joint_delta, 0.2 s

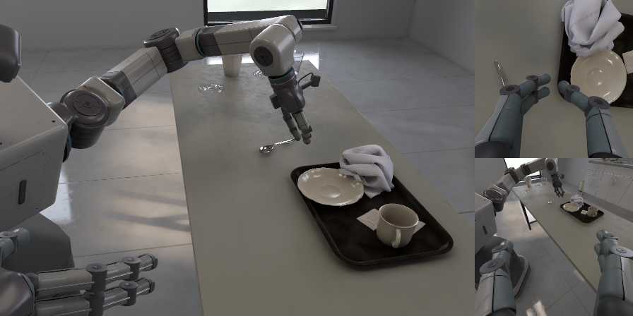R joints 102 35 -27 96 126 -92 60, 629 -89 291, -19 89 -42, 97 23 4, 126, tips 0 -75 146, 12 74 147, -12 74 147. L joints 81 105 -37 103 -93 89 -36, 545 595 96, 29 26 -92, 77 -63 7, 11, tips 0 15 146, 12 -13 147, -12 -14 146. Torso joints 39. Camera 924 -251 592, -47 71 -53, 82 57 2

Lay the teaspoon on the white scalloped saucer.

R499500499500499500499500 L539585424529540470552499t500500500i500500500m500500500
